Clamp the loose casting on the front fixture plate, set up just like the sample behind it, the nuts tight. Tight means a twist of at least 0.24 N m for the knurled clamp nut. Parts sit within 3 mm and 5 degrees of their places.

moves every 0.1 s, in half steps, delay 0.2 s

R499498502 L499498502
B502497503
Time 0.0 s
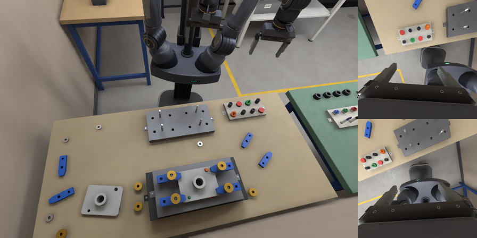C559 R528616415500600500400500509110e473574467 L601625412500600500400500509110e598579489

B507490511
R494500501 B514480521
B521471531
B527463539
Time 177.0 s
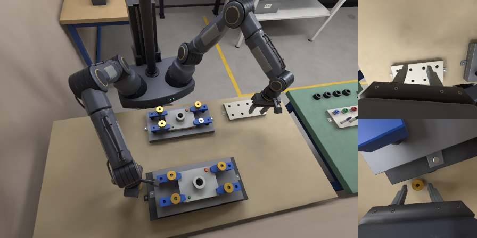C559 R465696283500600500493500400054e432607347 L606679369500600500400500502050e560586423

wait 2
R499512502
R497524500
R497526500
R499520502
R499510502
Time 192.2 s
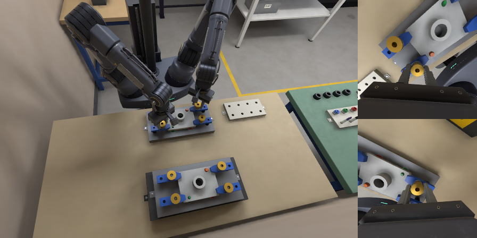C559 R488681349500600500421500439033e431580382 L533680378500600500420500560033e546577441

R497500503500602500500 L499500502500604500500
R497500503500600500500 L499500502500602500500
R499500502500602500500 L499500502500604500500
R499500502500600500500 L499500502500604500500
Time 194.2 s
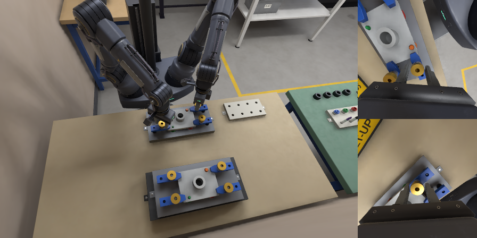C559 R488681349500600500408500538041e436578388 L533681378499600500517500598041e548577441

R499498502500392500500 L499498502500392500500
R499498502500392500500 L499500502500392500500
R499500502500392500500 L499500502500392500500
R499500502500394500500 L499498502500394500500
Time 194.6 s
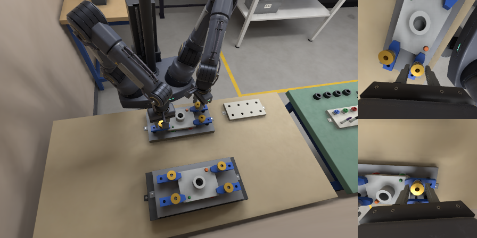C559 R488681349500600500409500458041e433579384 L533681378500600500439500579041e547577441

R499498502500390500500 L499498502500390500500
R499498502500392500500 L499498502500390500500
R499500502500394500500 L499500502500394500500
R499500502500392500500 L499500502500392500500
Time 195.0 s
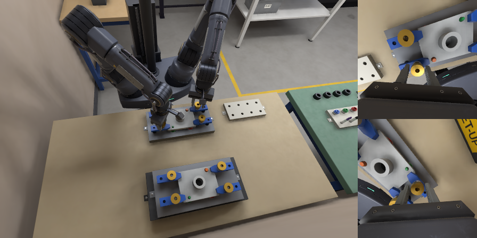C559 R488681349500600500460500408041e429580380 L533681378500600500402500519041e546577441

R499500502500392500500 L499500502500392500500
R499498502500392500500 L499498502500390500500
R499498502500392500500 L500498503500392500500
R499500502500392500500 L500498503500392500500
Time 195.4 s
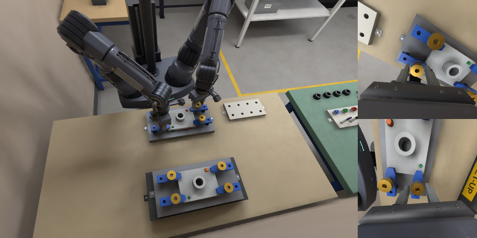C559 R488681349500600500549500413041e426582376 L533681378500600500425500434041e544576441

R499500502500390500500 L497500503500392500500e483496499
R499498502500392500500 L499500502500392500500
R500498503500392500500 L499498502500392500500
R500500503500392500500e490510487 L499498502500390500500
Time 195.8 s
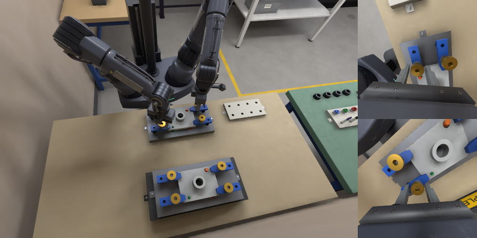C559 R488681349500600500597500476041e424584372 L532681378500600500497500400041e542576441

R499500502500392500500 L499498502500392500500
R499498502501390498500 L499498502500390500500
R499498502501398498481 L499500502500398500481
R499500502500432500500 L500500503501432498500
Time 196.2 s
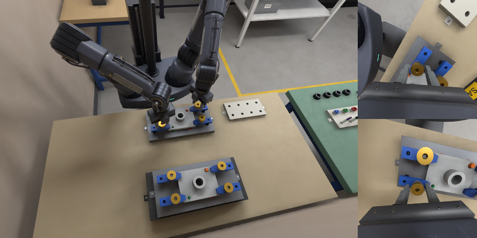C559 R488681349500600500584500555041e421587369 L532681378500600500572500430041e539575441

R500500503500470500500 L500498503500470500500
R500498503500492500500 L499498502498492499500
hold
L499500502500500500500
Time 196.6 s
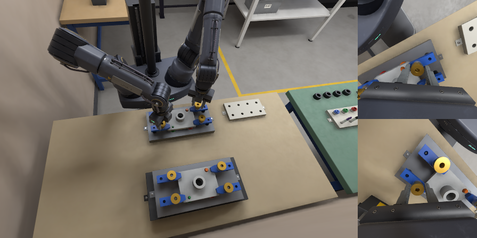C559 R488681349500600500554500584038e419589366 L532681378500600500594500465038e537575440

hold
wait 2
R499498502500546500500 L499500502500546500500
R499498502500590500500 L499500502500590500500
R499498502500606500500 L499500502500606500500
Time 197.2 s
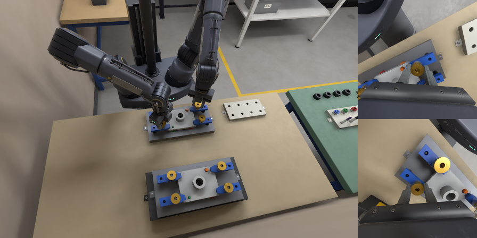C559 R488681349500600500557500582033e419589366 L532681378500600500592500462033e537575440

R499498502499608502500 L499500502500608500500
R499498502499608502500 L499500502500608500500
R499498502500608500500 L499500502500610500500
R499498502499608502500 L499500502500610500500
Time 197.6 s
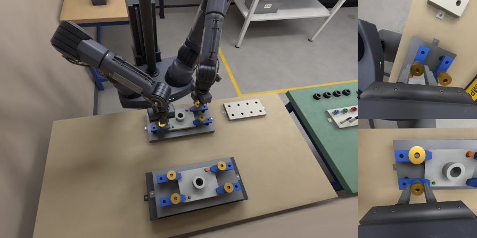C559 R488681349500600500599500517033e422586370 L532681378500600500538500408033e540575441

R499498502499608502500 L499500502500608500500
R499498502500608500500 L499500502500608500500
R499498502500606500500 L499500502500606500500
R499498502499610502500 L499500502500610500500
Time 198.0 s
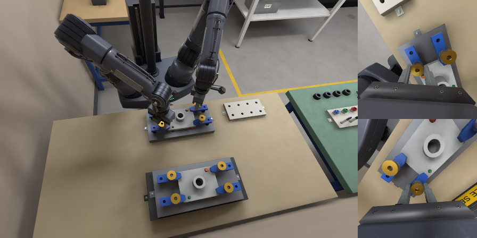C559 R488681349500600500580500440033e425584374 L532681378500600500459500409033e543576441

R499498502500610500500 L499500502500610500500
R497498503500608500500 L499500502500608500500
R497498503500608500500 L499500502500608500500
R497498503500606500500 L499500502500606500500
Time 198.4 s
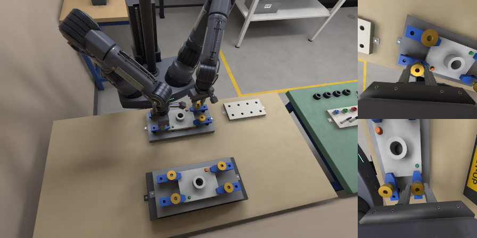C559 R488681349500600500521500402033e427582377 L532681378500600500409500459033e545577441

R497498503500608500500 L499500502500608500500
R497498503500610500500 L499500502500608500500
R497498503500608500500 L499500502500608500500
R497498503500606500500 L499500502500608500500
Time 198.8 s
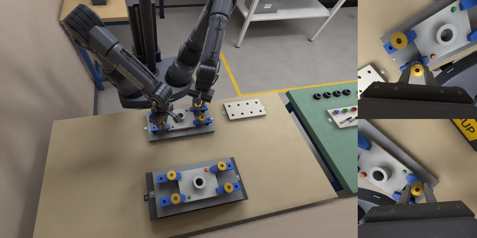C559 R488681349500600500435500424033e430580381 L533681378500600500412500547033e546577441

R497498503500606500500 L499500502500608500500
R497498503500608500500 L499500502500606500500
R499498504500606500500 L499500502500606500500
R499498504500606500500 L499500502500608500500
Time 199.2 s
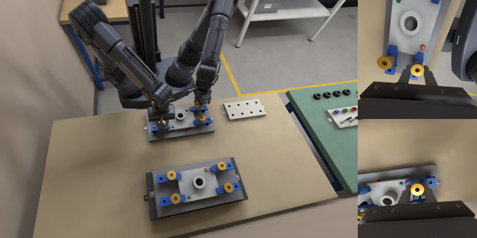C559 R488681349500600500400500495033e433579384 L533681378500600500474500597033e548578441

R499498504500608500500 L499500502500608500500
R499498504500606500500 L499500502500606500500e499498494
R500498503500608500500 L499500502500608500500
R500498503500608500500e528496526 L499500502500608500500
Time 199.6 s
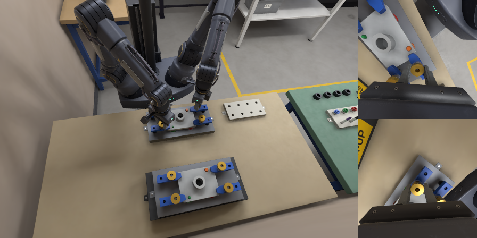C559 R488681349500600500428500569033e437578388 L533681378500600500552500586033e550578441

R500498503500602500510 L499500502500602500510
R500498503500568500508 L499500502500568500508
R500498503500520500500 L499500502500522500500
R500498503500462500500 L499500502500464500500
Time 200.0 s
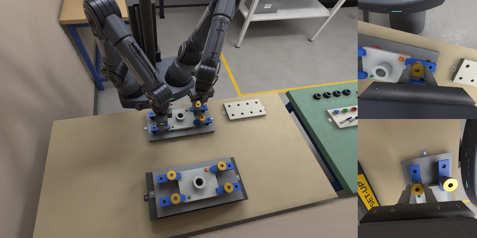C559 R488681349500600500495500600033e442577394 L533681378500600500596500527033e550578440

R499500502500416500500 L499500502500416500500
R497500500500396500500 L499498502500396500500
R497500500500390500500 L499498502500390500500
R497498500500392500500 L499498502500392500500
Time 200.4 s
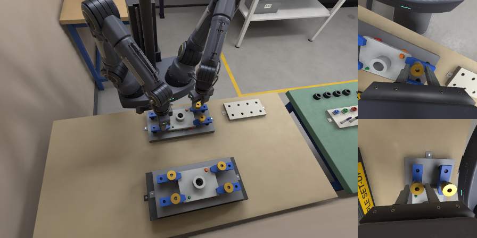C559 R488681349500600500460500591041e441577392 L533681378500600500581500559041e550578440

R497498503500394500500 L499498502500392500500
R497498503500394500500 L499500502500392500500
R499500502500390500500 L499500502500390500500
R499500502502390501500 L499498502501390498500
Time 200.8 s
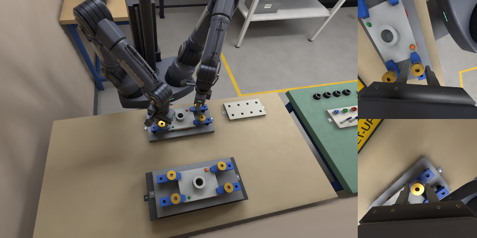C559 R488681349500600500406500534041e436578388 L533681378499600500512500599041e549578440

R499498502502392501500 L499498502501392498500
R499498502500394500500 L499500502500394500500
R499498502500392500500 L499500502500392500500
R499500502500390500500 L499498502500390500500
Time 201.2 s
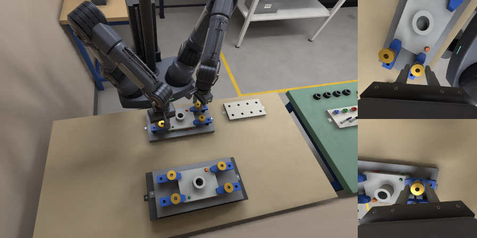C559 R488681349499600500411499454041e433579383 L533681378500600500435500576041e547577440

R499500502501394498500 L499498502500394500500
R499498502500394500500 L499498502500392500500
R499498502500392500500 L499498502500392500500
R499500502500392500500 L499500502500392500500
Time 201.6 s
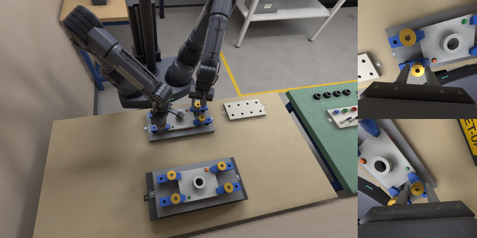C559 R488681349499600500474500404041e430581379 L533681378500600500400500505041e546577440

R499500502500392500500 L499500502500392500500e483496499
R499500502500394500500 L499498502500394500500
R499498502500392500500 L497498503500392500500
R499498502500390500500 L500500503500390500500
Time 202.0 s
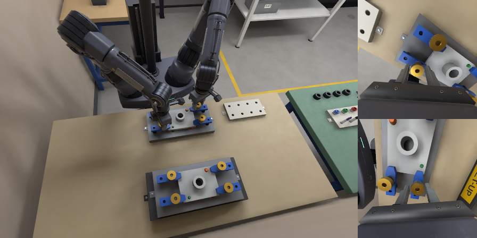C559 R488681349499600500553500415041e427582376 L533681378500600500428500430041e544576440

R500500503501390498500 L499500502501392498500
R499500502500392500500 L499498502500392500500
R499500502500392500500 L499498502498390499500
R500498503500390500500 L500498503500390500500
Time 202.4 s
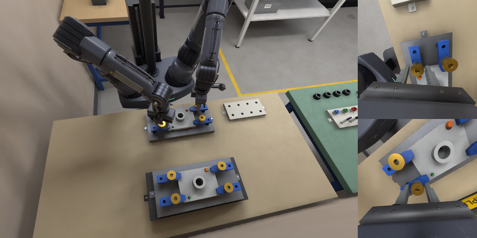C559 R488681349500600500598500481041e424584372 L532681378500600501502501400041e541576440

R499498502500394500500 L499500502500394500500
R499500502500394500500 L499500502500394500500
R499500502501398498481 L499498502500398500481
R500498503501434498500 L499498502500434500500
